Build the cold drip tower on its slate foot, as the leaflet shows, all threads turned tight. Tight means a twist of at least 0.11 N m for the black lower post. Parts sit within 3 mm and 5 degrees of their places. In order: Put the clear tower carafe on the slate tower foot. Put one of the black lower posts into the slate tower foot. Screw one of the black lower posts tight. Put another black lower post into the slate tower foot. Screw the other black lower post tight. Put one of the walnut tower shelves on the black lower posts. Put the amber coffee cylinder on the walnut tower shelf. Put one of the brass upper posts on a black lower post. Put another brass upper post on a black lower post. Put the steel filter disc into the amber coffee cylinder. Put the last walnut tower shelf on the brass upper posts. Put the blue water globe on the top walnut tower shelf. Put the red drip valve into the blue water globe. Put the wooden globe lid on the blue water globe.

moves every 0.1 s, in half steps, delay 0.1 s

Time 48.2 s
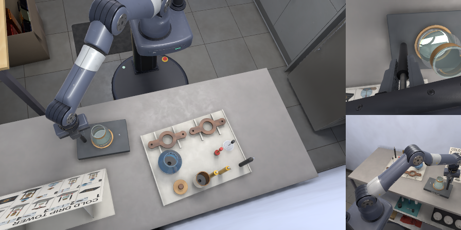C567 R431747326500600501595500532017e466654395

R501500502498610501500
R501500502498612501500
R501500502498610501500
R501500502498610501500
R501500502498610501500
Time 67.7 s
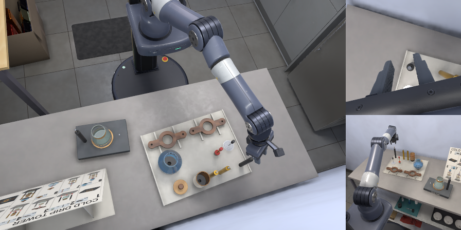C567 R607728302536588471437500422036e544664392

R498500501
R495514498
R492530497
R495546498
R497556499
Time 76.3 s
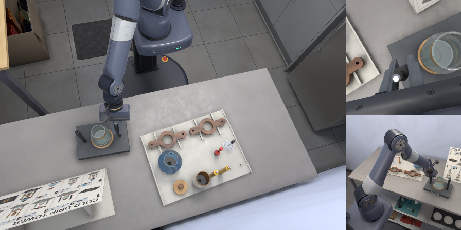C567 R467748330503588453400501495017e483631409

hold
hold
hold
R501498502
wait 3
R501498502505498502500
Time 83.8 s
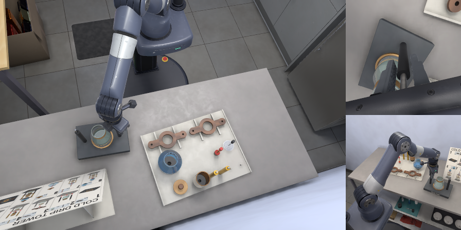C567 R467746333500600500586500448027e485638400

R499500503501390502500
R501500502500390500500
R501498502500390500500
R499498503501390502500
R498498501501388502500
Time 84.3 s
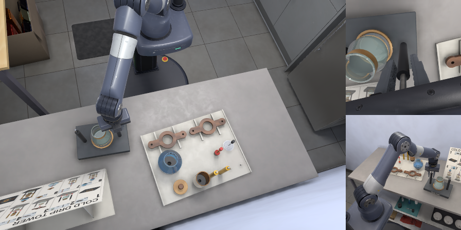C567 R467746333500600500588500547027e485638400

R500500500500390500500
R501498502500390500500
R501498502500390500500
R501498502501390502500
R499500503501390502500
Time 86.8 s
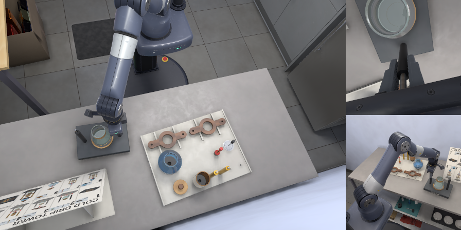C567 R467746333499600500488499599017e485638400

R500500500497610499500
R500500500497610499500
R500500500497610499500
R500500500497610499500
R500500500497610499500
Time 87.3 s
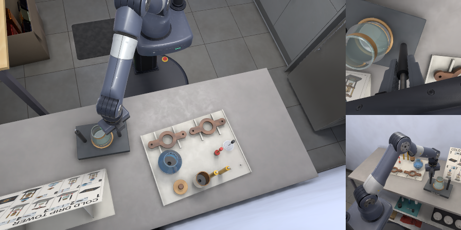C567 R467746334500600501579500561017e485638400

R500500500496610500500
R500500500496610500500
R498500501497610499500
R498500501498610501500
R500500500498612501500
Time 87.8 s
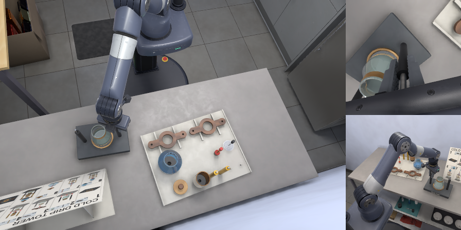C567 R467746333500600501593500463017e485638400

R500500500498610501500
R498500501498608501500
R498500501498610501500
R498500501498610501500
R498500501498610501500
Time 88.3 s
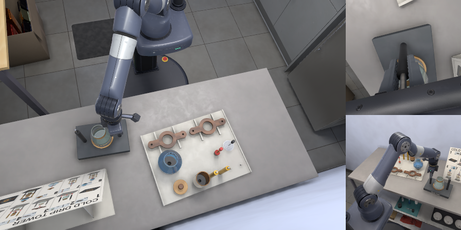C567 R467746333501600501514501401017e485638400

R498500501498612501500
R498500501498610501500
R500500500498610501500
R500500500498610501500
R498500501498610501500
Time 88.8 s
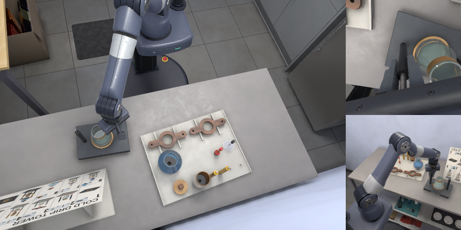C567 R467746333501600500422501438017e485638400

R498500501500602500500
R498500501500566500500
R498500501498524501500
hold
hold
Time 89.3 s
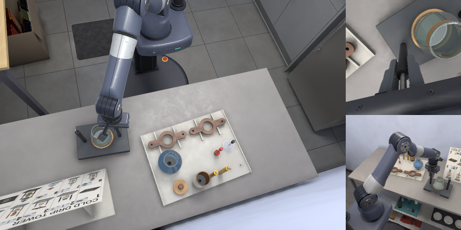C567 R467747333501600500400501503017e485638400

R500500500498500501510
hold
hold
R499498503500498500500
R499498503500492500500
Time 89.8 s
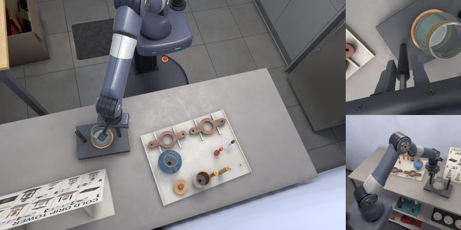C567 R467747333500600500400500504027e485638400

R501498502500454500500
R501498502501412502500
R501498502501394502500
R501500502500390500500
R501500502500388500500
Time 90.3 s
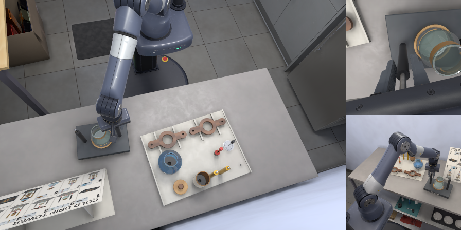C567 R467747333500600500413500451027e485638400

R499498503500392500500
R499498503500392500500
R499498503500390500500
R501500502501390502500
R501498502501390502500
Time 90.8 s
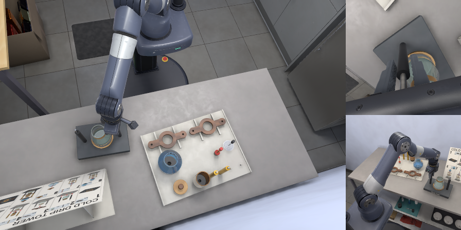C567 R467747333500600500499500400027e485638400

R500498500500388500500
R498498501500392500500
R499500503500390500500
R501500502501390502500
R501498502501390502500
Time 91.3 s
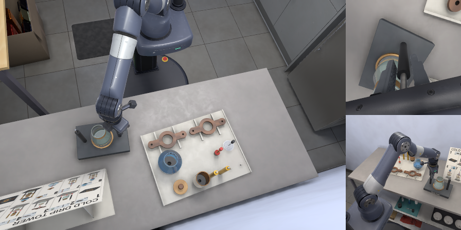C567 R467747333500600500586500448027e485638400

R501498502500390500500
R499498503500390500500
R499498503500390500500
R501498502501392502500
R500500500501390502500
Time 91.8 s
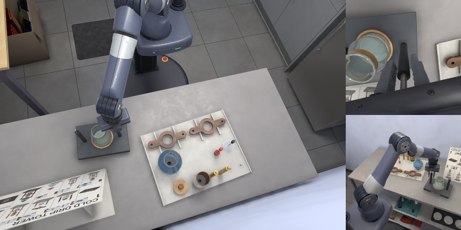C567 R467747333500600500588500548027e485638400

R500500500500390500500
R499498503500392500500
R499498503500390500500
R501498502500390500500
R501498502500390500500
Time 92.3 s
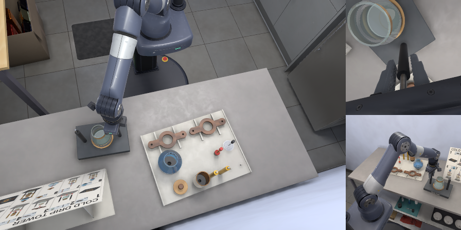C567 R467747333500600500504500600027e485638400

R501498502498390501500
R500500500498388501500
R499500503501398502500
R499498503501436502500
R501498502500476500500
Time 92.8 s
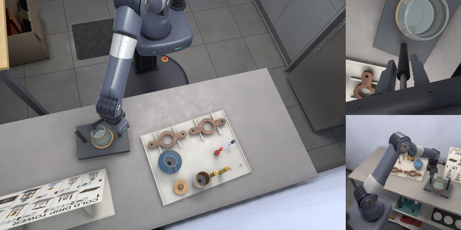C567 R467747333500600500417500556027e485638400

hold
hold
R498498501500502500473
hold
hold
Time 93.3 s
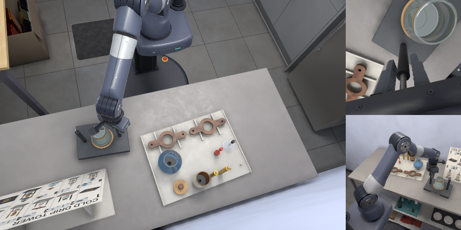C567 R467747333500600500412500548027e485638400

R501498502
hold
hold
hold
hold
R501500502500506500500
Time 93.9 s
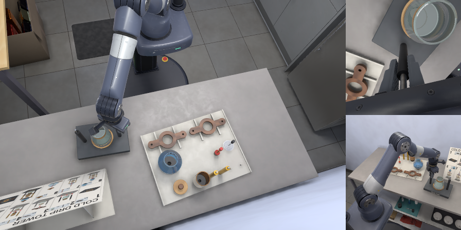C567 R467747333500600500412500548017e485638400

R501500502500546500500
R499500503499588498500
R499500503497606499500
R501500502500608500500
R501500502499610498500
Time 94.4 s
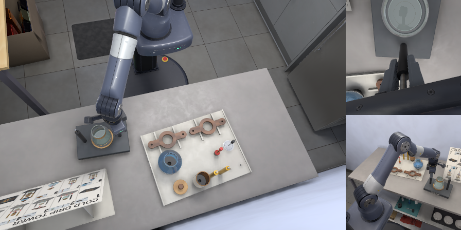C567 R467747333500600500459500591017e485638400

R501500502497610499500
R500500500497612499500
R500500500497612499500
R500500500497608499500
R500500500497610499500
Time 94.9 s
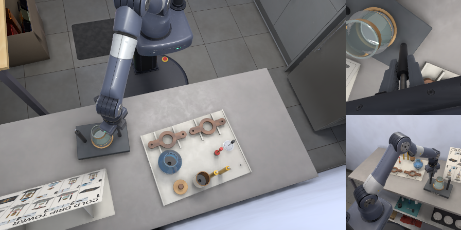C567 R467747334500600501558500582017e485638400

R500500500497610499500
R500500500497610499500
R500500500497612499500
R500500500498610501500
R500500500498610501500
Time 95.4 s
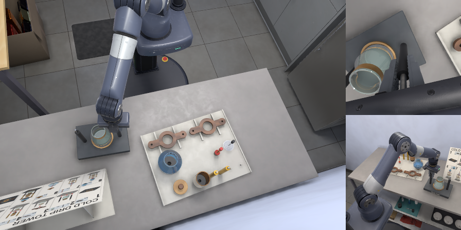C567 R467747334500600501600500491017e485638400

R500500500497608499500
R498500501498608501500
R498500501498612501500
R498500501498612501500
R498500501498610501500
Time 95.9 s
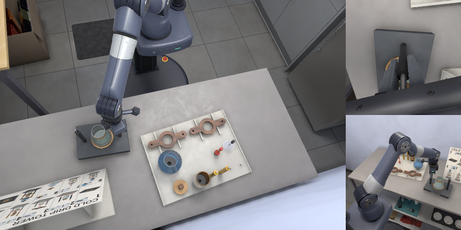C567 R467747334501600501543501410017e485638400

R498500501498610501500
R498500501498610501500
R498500501498610501500
R498500501498610501500
R498500501498610501500
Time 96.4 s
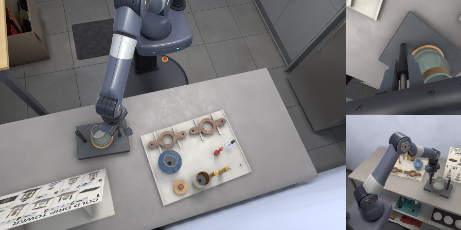C567 R467747333501600500444501417017e485638400

R498500501498610501500
R498500501500610500500
R499500503500604500500
R499500503498564501500
R499500503500522500500
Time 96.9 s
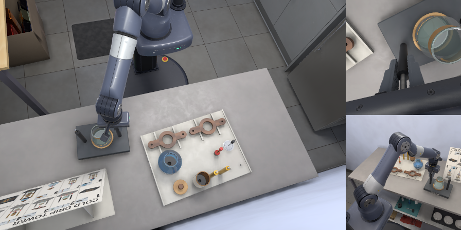C567 R467747333500600500400500499017e485638400

hold
hold
R499500503500500500510
hold
hold
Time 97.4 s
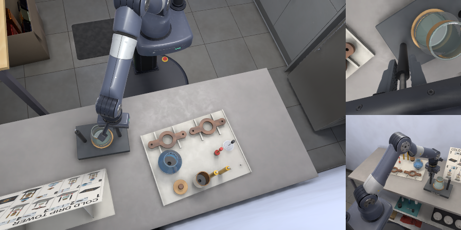C567 R467747333501600500400501504025e485638400

hold
R501498502498492501500
R501498502498454501500
R501498502501412502500
R500498500501394502500
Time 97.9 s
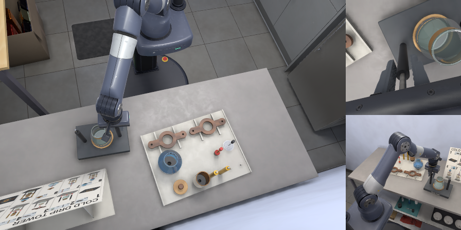C567 R467747334500600500402500480027e485638400

R500498500500390500500
R501498502500390500500
R499498503500390500500
R499498503501392502500
R499500503501390502500
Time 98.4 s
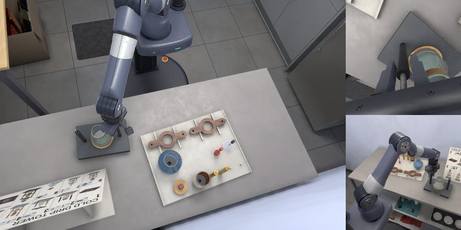C567 R467747333500600500467500406027e485638400

R501500502500388500500
R501498502500390500500
R501498502501392502500
R501498502501390502500
R500500500500390500500
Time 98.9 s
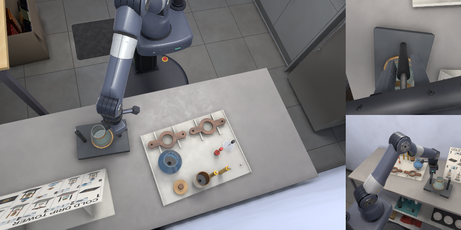C567 R467747333500600500565500424027e485638400

R498498501500390500500
R499498503501392502500
R501498502501392502500
R501500502500388500500
R499500503500390500500
